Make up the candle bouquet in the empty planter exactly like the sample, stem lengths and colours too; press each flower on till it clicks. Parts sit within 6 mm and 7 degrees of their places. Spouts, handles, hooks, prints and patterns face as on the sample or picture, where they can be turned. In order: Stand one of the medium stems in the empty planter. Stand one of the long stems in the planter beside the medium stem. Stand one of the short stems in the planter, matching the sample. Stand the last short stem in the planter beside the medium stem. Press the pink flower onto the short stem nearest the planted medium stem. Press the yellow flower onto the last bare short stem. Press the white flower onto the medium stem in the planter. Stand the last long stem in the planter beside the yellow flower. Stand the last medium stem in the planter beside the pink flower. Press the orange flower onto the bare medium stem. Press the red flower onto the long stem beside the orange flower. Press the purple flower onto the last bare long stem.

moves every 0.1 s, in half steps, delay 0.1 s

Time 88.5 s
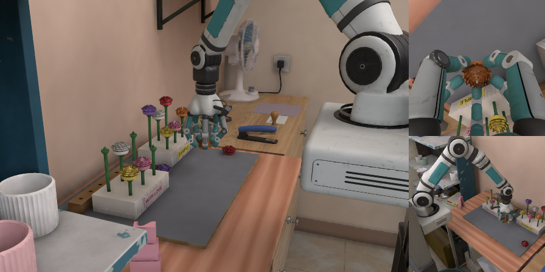C519 R499603532501600501405500531044t500471646i528491646m518525646r482524646l471491646e544464481

R425454435
R424452437
R425452435
R424458437
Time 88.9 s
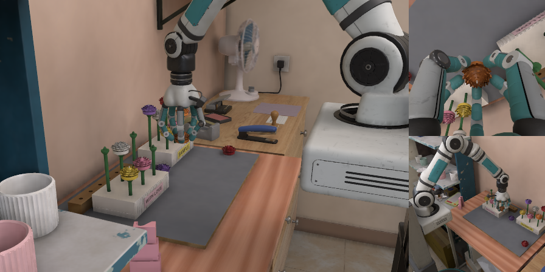C519 R483593518501600501405500531044t500471646i528491646m518525646r482524646l471491646e540461471

R428466440
R445488453t500511495i488505495l512503495
R469514472
R488520489
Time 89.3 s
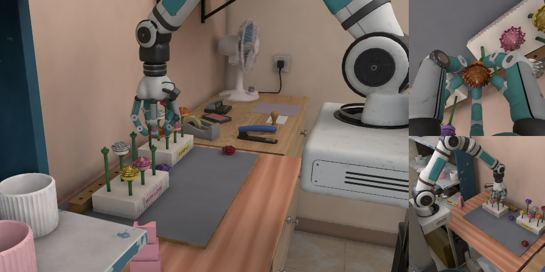C519 R467587504501600500405501531044t500472646i528491646m518525646r482524646l471491646e534461464

hold
R502500500
hold
hold
